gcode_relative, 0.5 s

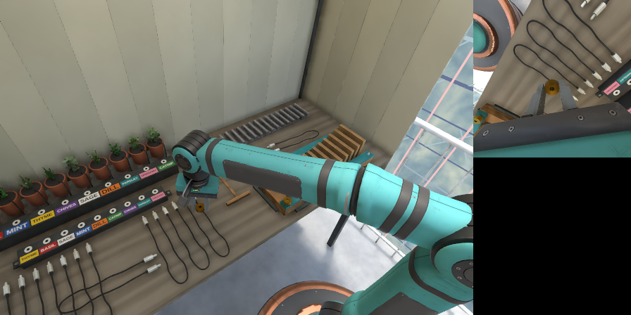R 454 309 122, 0 1 -100, 43 90 1, 27. Base. Camera -26 397 805, 66 -27 -70, -36 -93 3

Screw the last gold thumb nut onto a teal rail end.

G91 G1 X11.7 Y-118.4 Z12.4 A0.0 B-0.2 C10.9 S0.0
